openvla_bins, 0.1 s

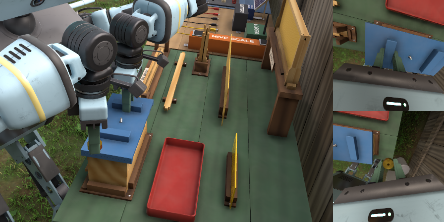R -145 62 738, -8 82 57, 21 57 -80, 28. L -102 -18 985, -7 83 56, -17 54 -82, 24. Base. Camera 698, 8 -82 -57

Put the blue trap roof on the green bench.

128 128 128 128 128 128 0 128 128 128 128 128 128 1 128 128 128
